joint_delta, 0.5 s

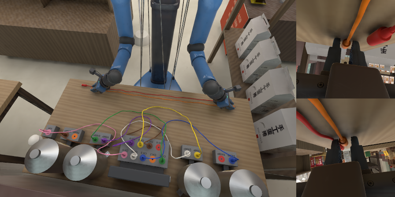R joints -2 -4 107 -50 -101 -98, 405 -370 821, -1 -75 -66, 100 -2 0, 20. L joints 10 -3 106 -47 -91 -107, 412 442 818, 1 74 -67, -100 1 0, 20. Torso joints 633. Base. Camera 818 39 1541, -47 -8 -88, -14 99 -2

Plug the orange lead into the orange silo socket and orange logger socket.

R501500496502504503480 L499501499500500500480 B500500500
